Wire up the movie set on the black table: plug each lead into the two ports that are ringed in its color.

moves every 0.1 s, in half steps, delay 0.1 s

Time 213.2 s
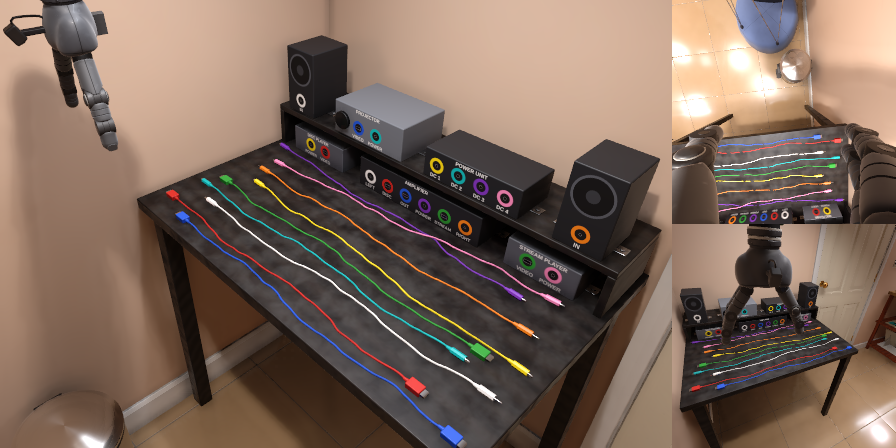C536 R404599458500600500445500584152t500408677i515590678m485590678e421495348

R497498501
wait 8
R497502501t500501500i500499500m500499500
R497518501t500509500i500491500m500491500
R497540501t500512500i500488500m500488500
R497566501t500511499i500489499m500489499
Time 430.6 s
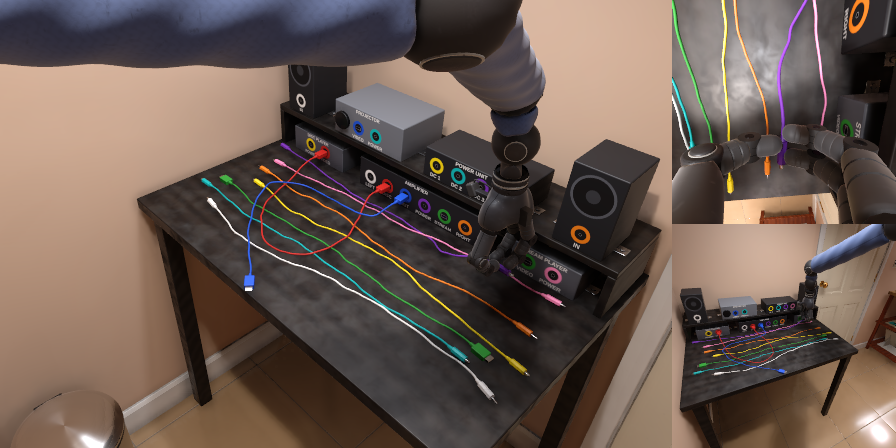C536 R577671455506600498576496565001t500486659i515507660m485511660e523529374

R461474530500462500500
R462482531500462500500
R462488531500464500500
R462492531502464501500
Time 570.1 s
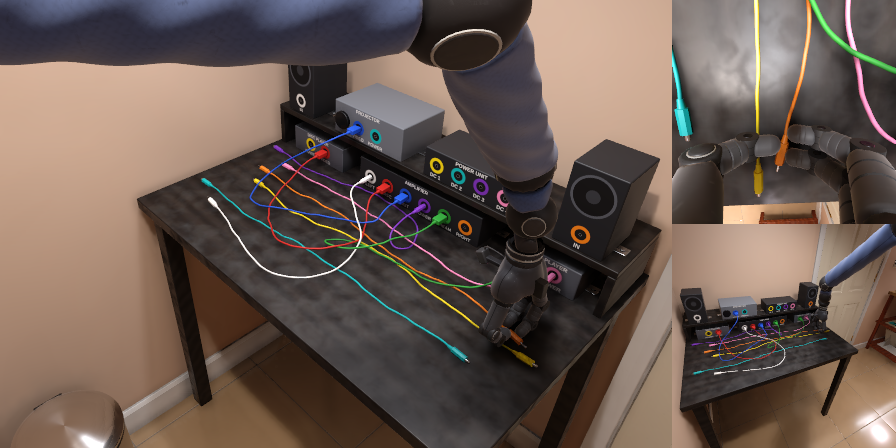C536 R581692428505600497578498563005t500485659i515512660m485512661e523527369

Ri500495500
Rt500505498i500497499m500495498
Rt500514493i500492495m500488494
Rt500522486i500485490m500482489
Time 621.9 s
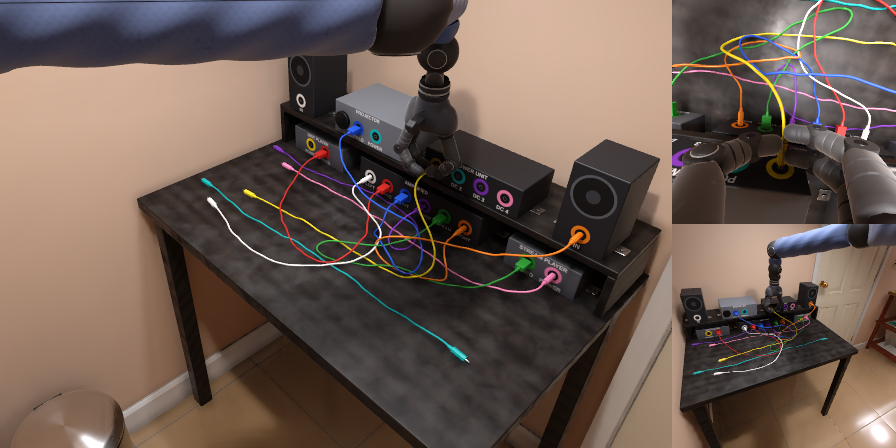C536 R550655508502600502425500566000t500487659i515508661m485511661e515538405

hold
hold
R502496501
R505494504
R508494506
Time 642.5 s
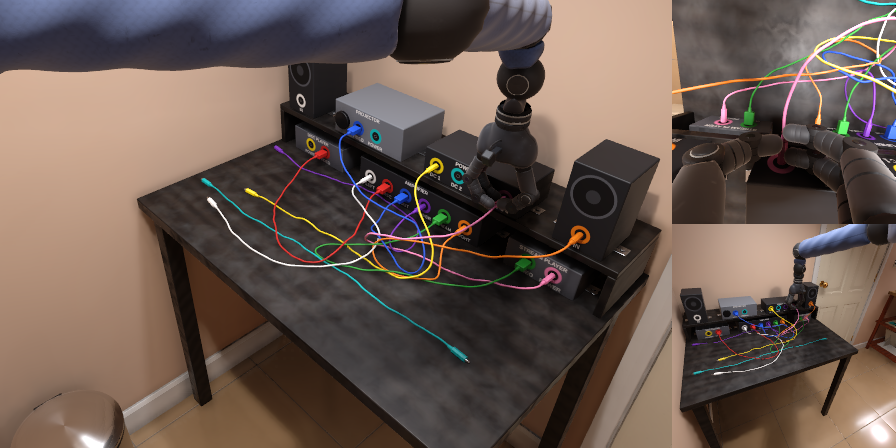C536 R580655478503600502428501570000t500487660i515508661m485511661e520534389

hold
hold
R497494498
hold
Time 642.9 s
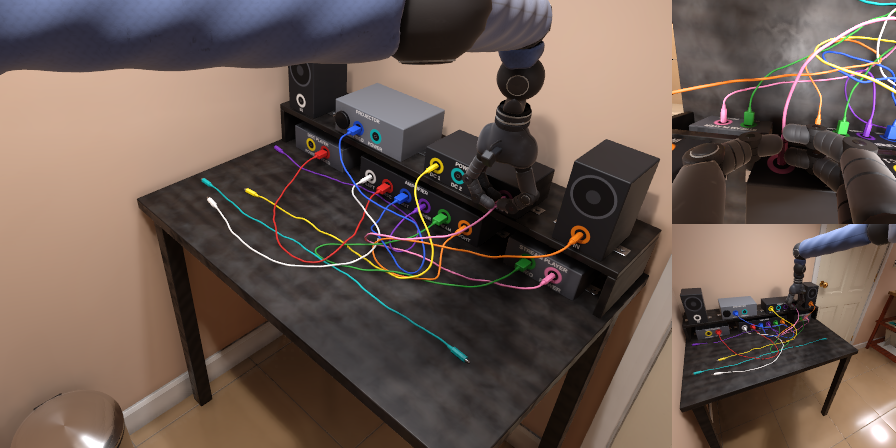C536 R580655478503600502428501569000t500487660i515508661m485511661e520534388

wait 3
Rt500525481
Rt500521484i500483488m500482488
Rt500508493i500496494m500494494
Rt500495499i500509498m500505498
Rt500492500i500512499m500508499
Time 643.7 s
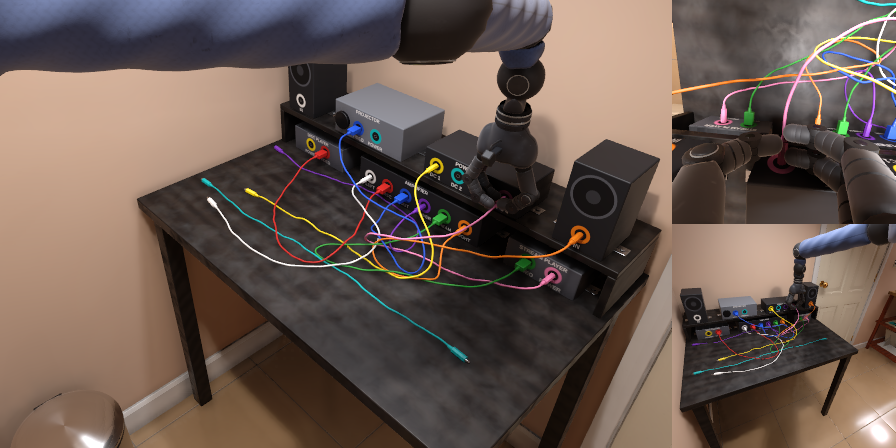C536 R580655478503600502428500569003t500486658i515510659m485513660e520534388

Rt500491501i500512501m500509500
Rt500495500i500506501m500505500
Ri500501500
hold
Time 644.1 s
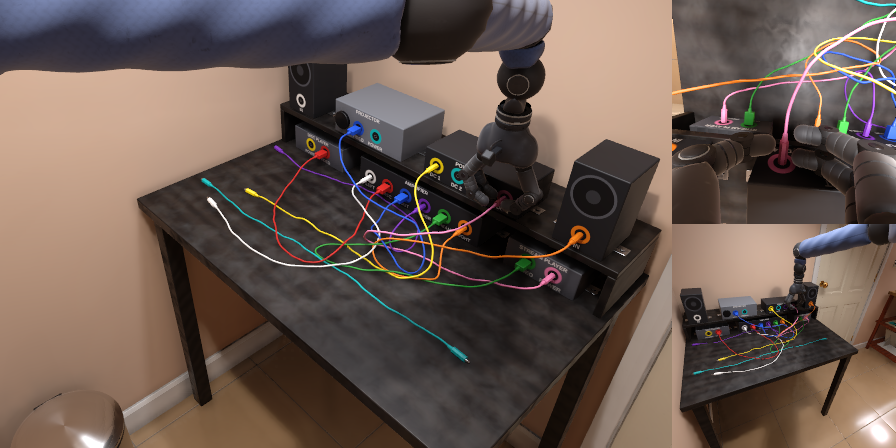C536 R580655478503600502428500569019t500478659i515520660m485520660e520534388

R495484493i500499500
R490466490500502500500t500501500
R483454476500510500500
R477450459500522500500
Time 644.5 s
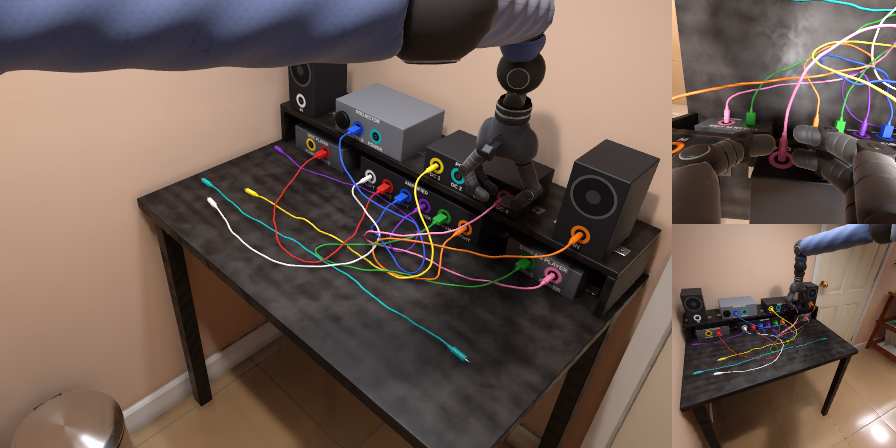C536 R579649476503600502430501572018t500479658i515520660m485520660e522532383

R474460446502530501500
R477476446502534501500
R481488450500536500500
R482494452499538502500
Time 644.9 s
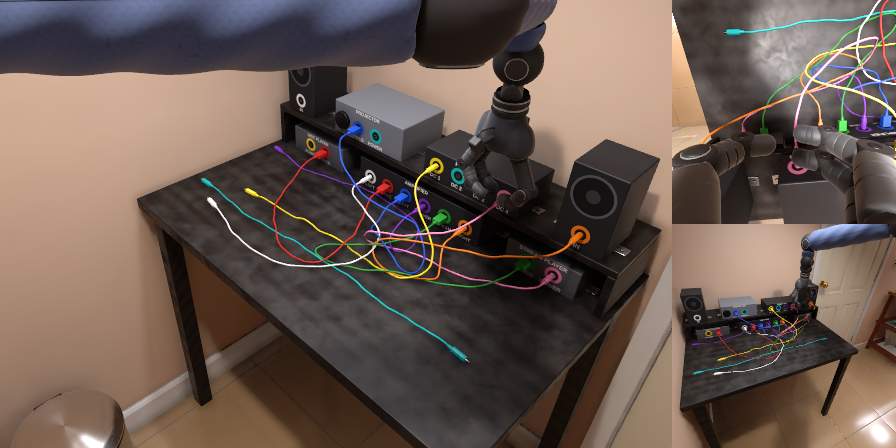C536 R574644465504600502450500587018t500479658i515520660m485520660e523527368

R482496452499538502500
R483498451500536500500
R484500449500536500500
R483500451502536501500e500502467
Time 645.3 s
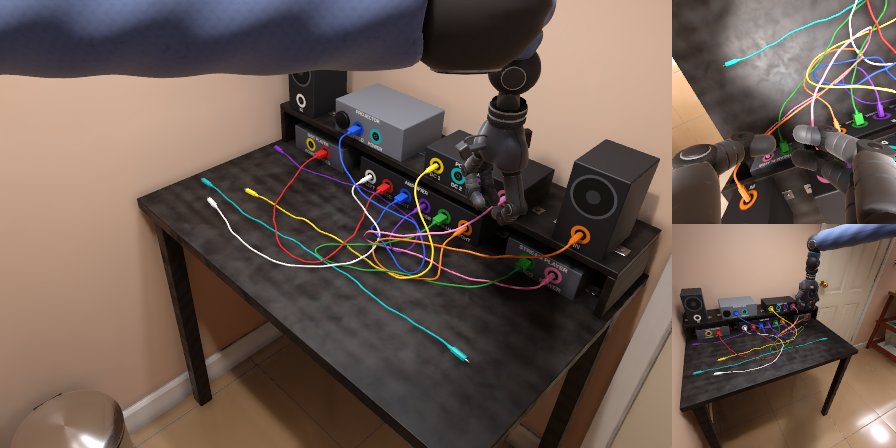C536 R571644454505600500477501597018t500479658i515520660m485520660e524524358

R482502452502536501500
R483506451500536500500
R482510452500536500500
R483512454500536500500
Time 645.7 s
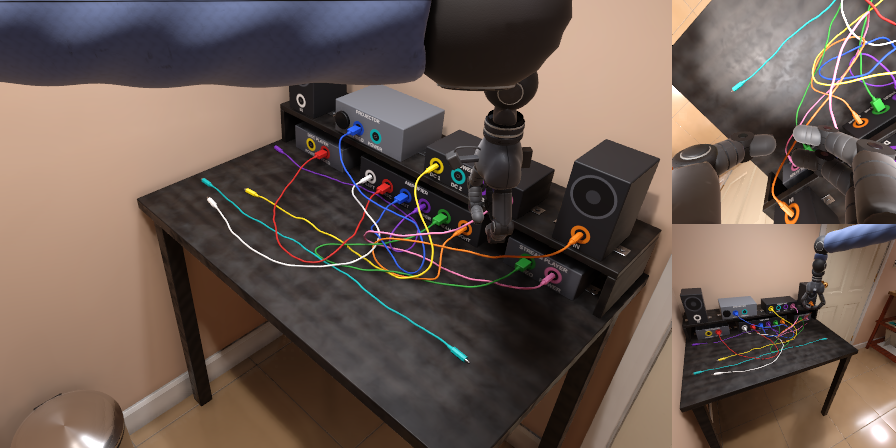C536 R568646445505600500501500600018t500479658i515520660m485520660e524524351

R484514452500536500500
R484518449500536500500
R480522451502536501500e497504475
R480524451502536501500e497506475
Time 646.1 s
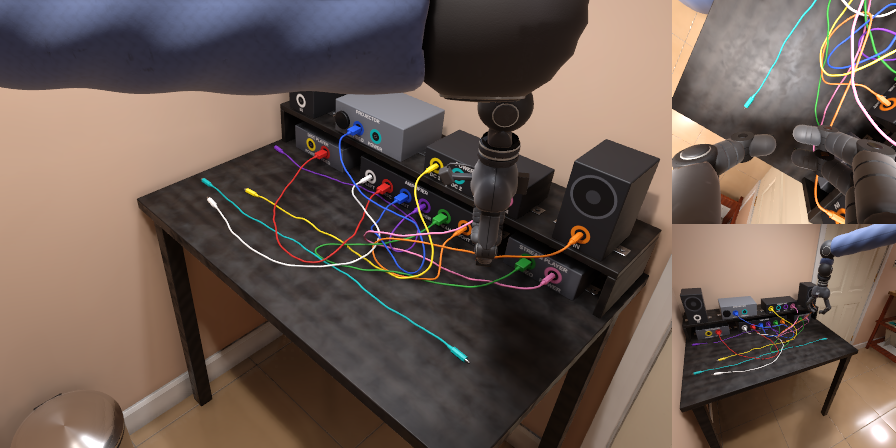C536 R564651434505600499533500595018t500479658i515520660m485520660e523523340

R481524450500536500500e497508475
R482522452500536500500e497506475
R482524452500536500500
R482524452500536500500
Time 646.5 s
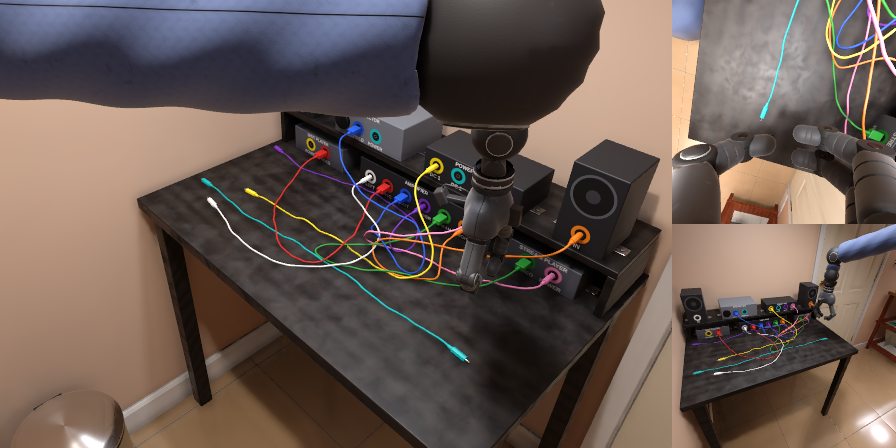C536 R561656425504600498555500584018t500479658i515520660m485520660e522523334

R483530451500536500500
R482542452500536500500
R486556466500526500500e502518501
R494568485e506522525
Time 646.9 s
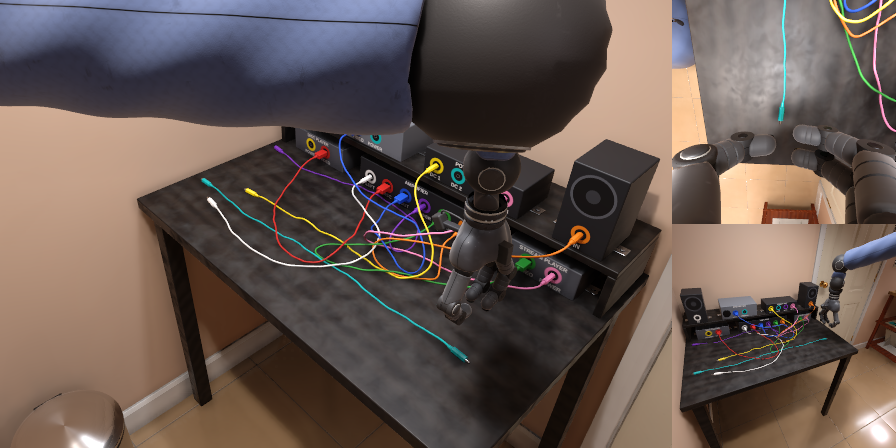C536 R557667414504600496576500565018t500479658i515520660m485520660e521525328

R497562498500502500500e508518535
R497542500
R497518500
hold
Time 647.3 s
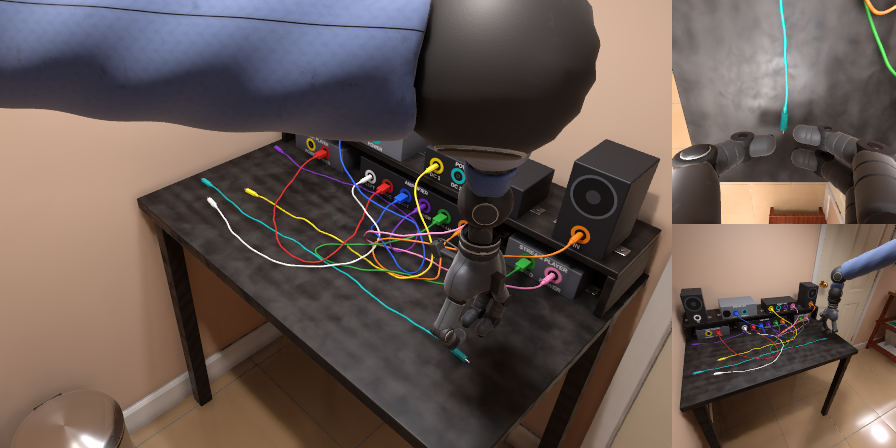C536 R557678413503600496577500564018t500479658i515520660m485520660e522528333

hold
hold
hold
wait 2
R499496502
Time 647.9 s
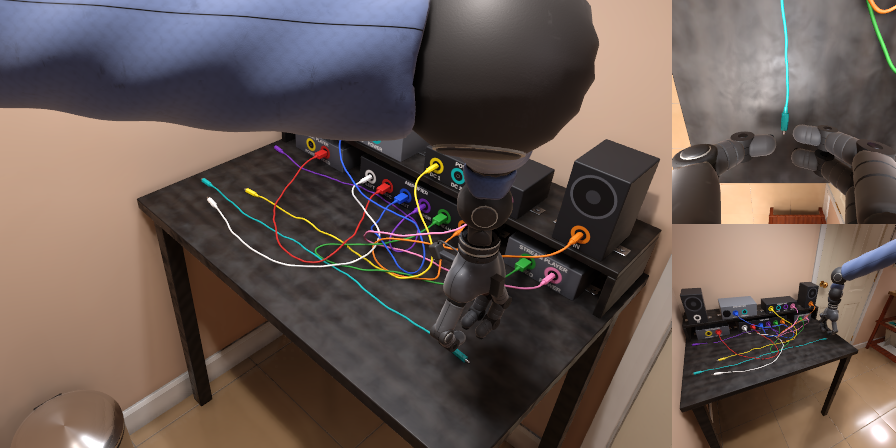C536 R557677413504600496577500564018t500479658i515520660m485520660e522527333

R498498503
hold
hold
R493510505
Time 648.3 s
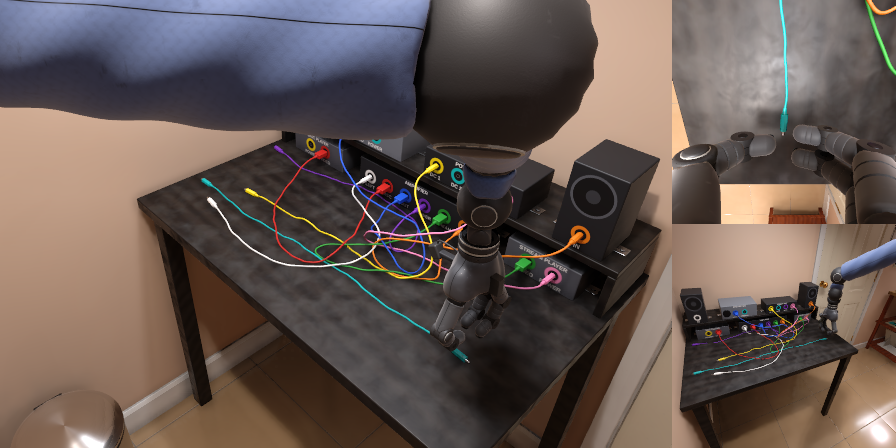C536 R557678414504600496577500564018t500479658i515520660m485520660e522528333

R487524510501502498500
R483536515502502497500
R484544513502502497500
R489540507
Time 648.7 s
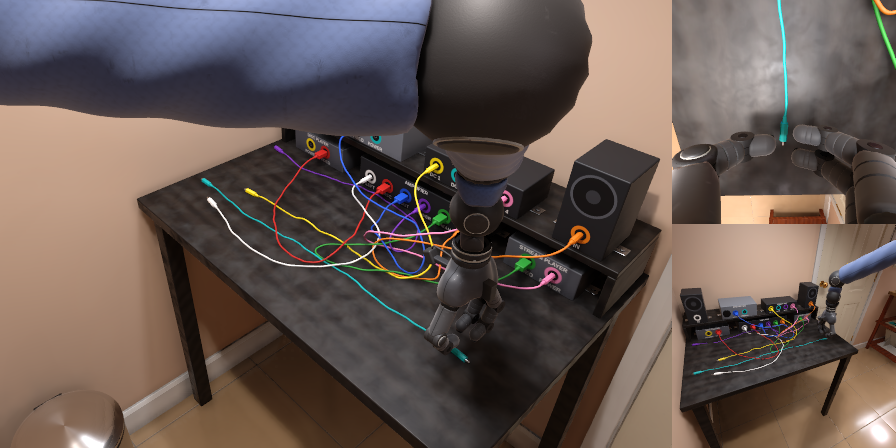C536 R555683416504600497577499564018t500479658i515520660m485520660e522529337

R495530503
R497520500
R496512499501500498500
R496504499
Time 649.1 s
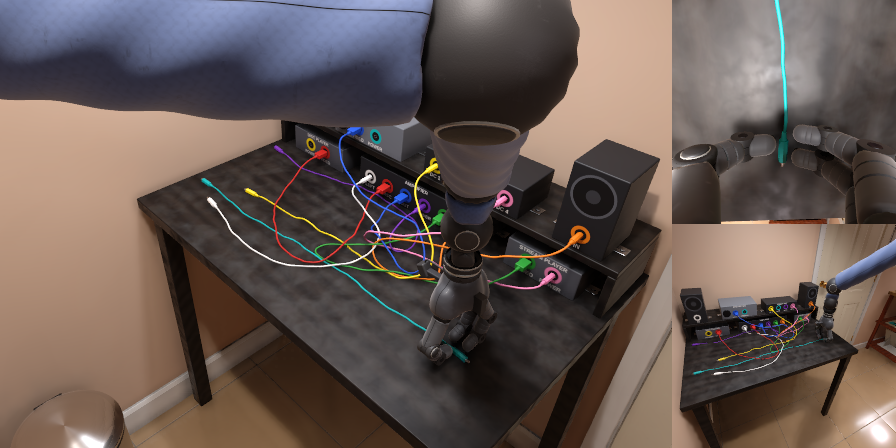C536 R554691417505600497577498563018t500479658i515520660m485520660e523530343

R497500498
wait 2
Rt500499501
hold
Ri500501501
hold
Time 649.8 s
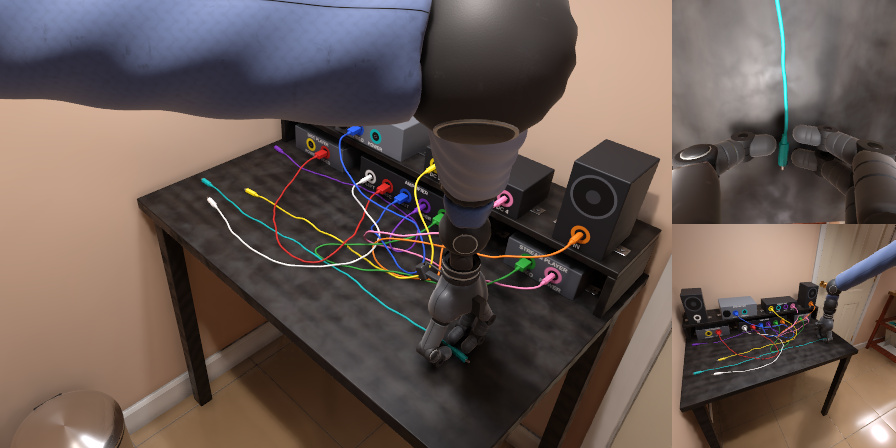C536 R554692417506600497577497563018t500480658i515519660m485520660e523530343

hold
Rt500504501i500496501m500496501
hold
Rt500504500i500495500m500495500
R498500499t500503500i500495500m500495500
Rt500503500i500495500m500495500
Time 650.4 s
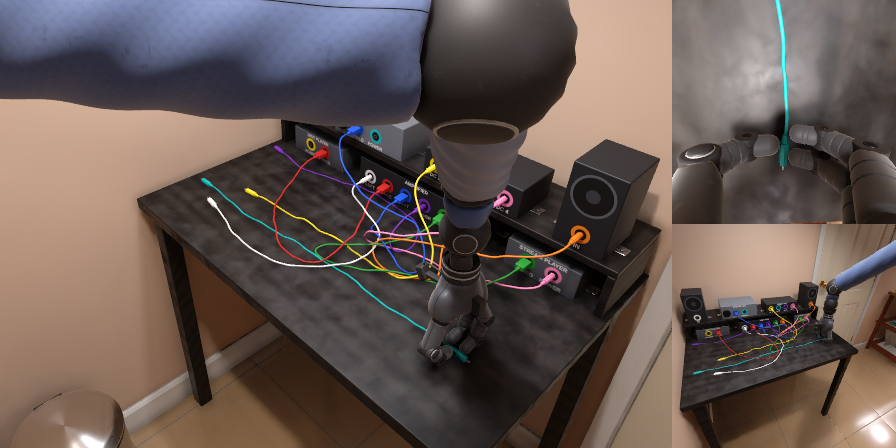C536 R554692417506600497578497563008t500484658i515514659m485515660e523530343

Ri500496501m500495500
Rt500498500i500496500m500500499
Ri500495500m500501499
Ri500495500
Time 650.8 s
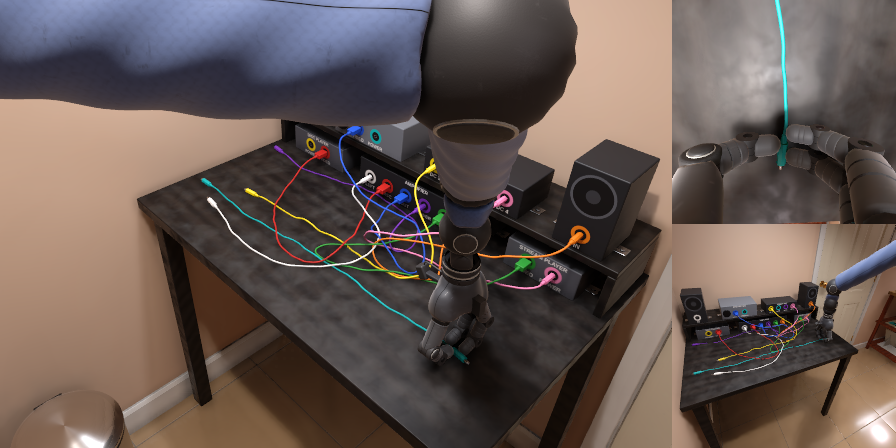C536 R554692417506600497578497563006t500483658i515510660m485514660e523530343

Ri500495500
Ri500495500
hold
Rt500501500i500501500
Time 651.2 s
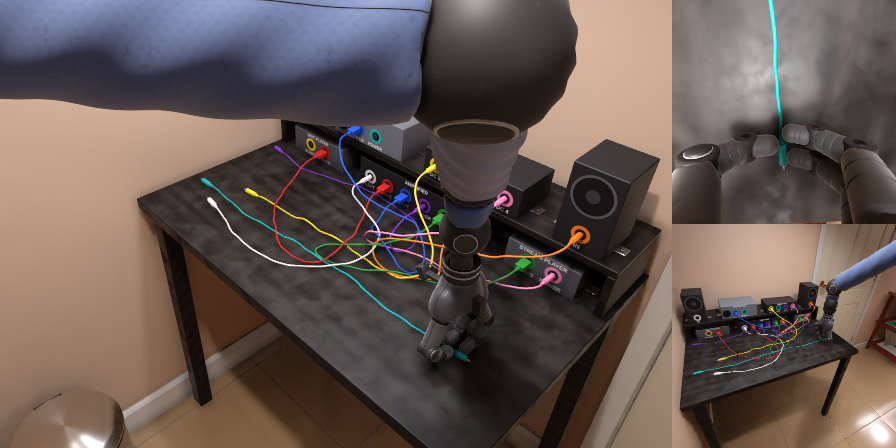C536 R554692417506600498578497563006t500482658i515506660m485514660e523530343

Rt500504499i500499499m500497499
R497496498
R498488499t500504499i500498499
R498480499e498504496
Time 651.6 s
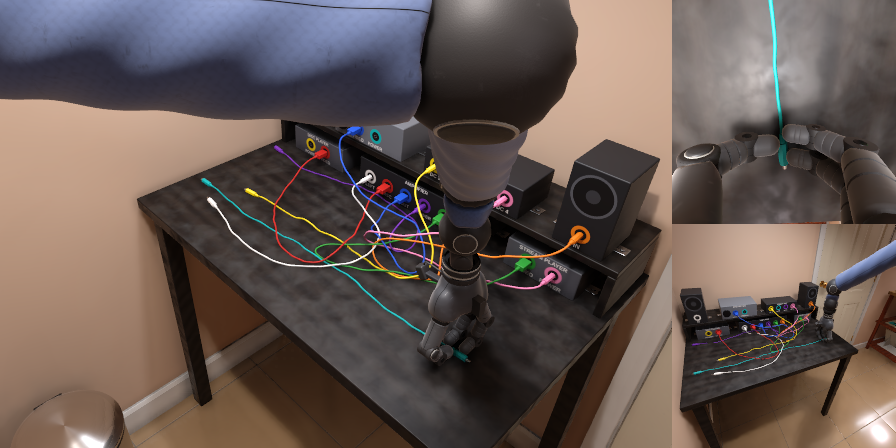C536 R554691417506600497577497563004t500484658i515507660m485514660e523530342

R497470498i500497499
R497468498m500497499
R497472498
R500480500
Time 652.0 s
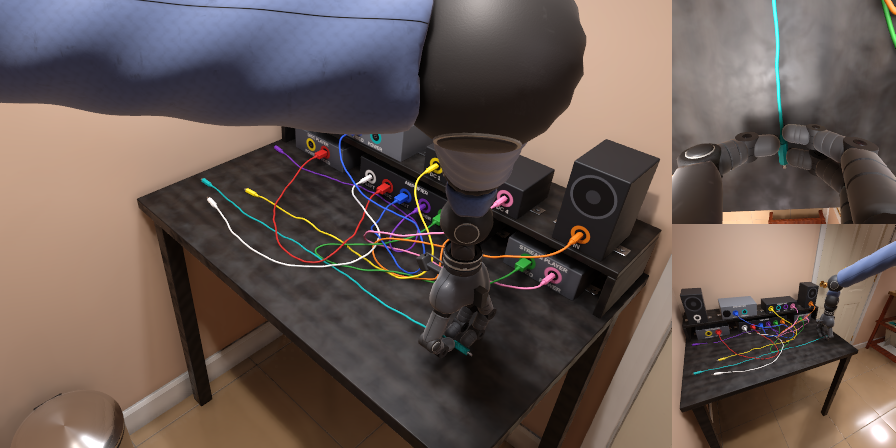C536 R554685417506600498577497563004t500484658i515507660m485514660e522529338

hold
R498496499
hold
hold
hold
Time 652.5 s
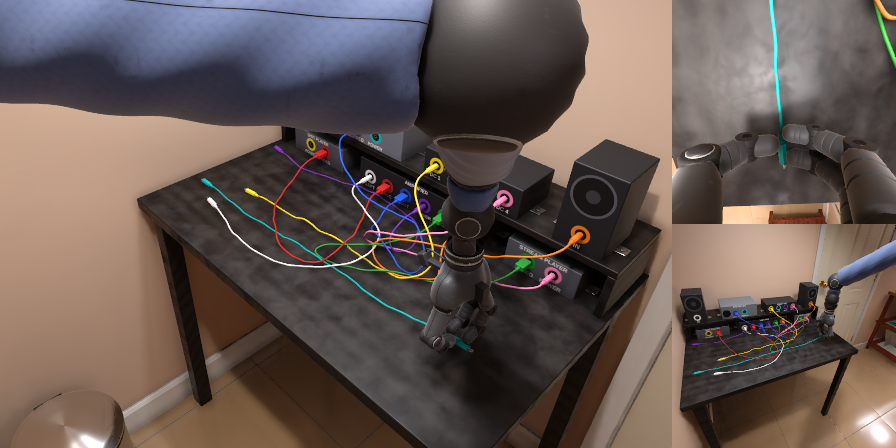C536 R554684417506600497577497563004t500484658i515507660m485514660e522529338

R498510499
R498522499502500501500
R497524500
R497518500
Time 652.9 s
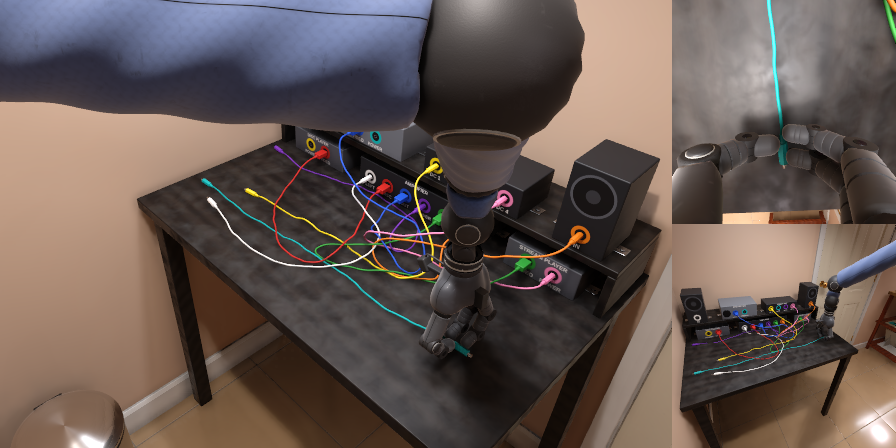C536 R554689417505600498577498563004t500484658i515507660m485514660e523530340

R497514498
R497510498
hold
R498498499502500501500
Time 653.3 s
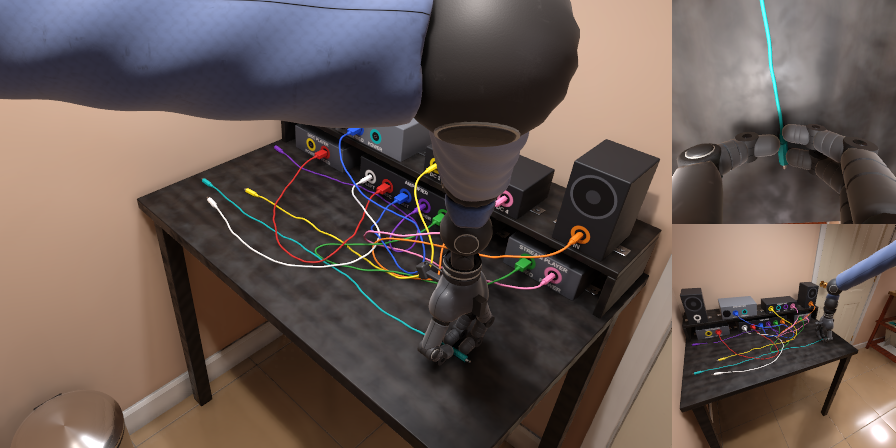C536 R554691417505600498577497563004t500484658i515507660m485513660e523530342

R498498499
hold
hold
Rt500501499i500501499m500499499
Rt500498500i500507500m500503500
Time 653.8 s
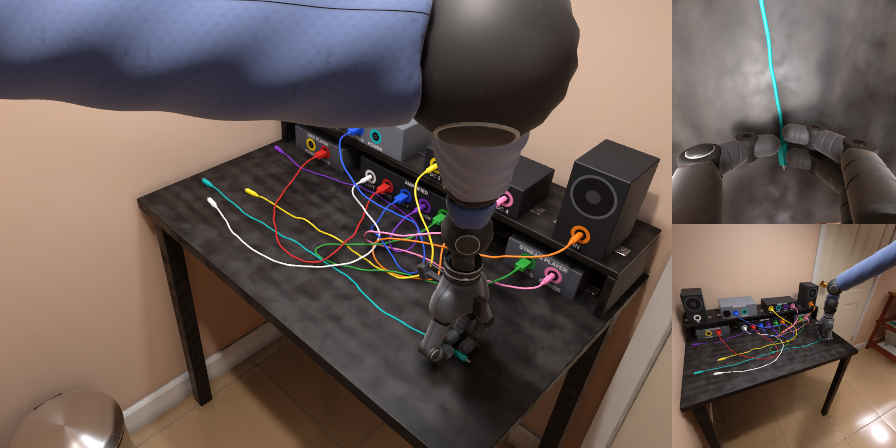C536 R554691417504600498577498563004t500484658i515507660m485513660e523530342

Rt500496500i500511500m500506500
Rt500495500i500510500m500506500
hold
hold
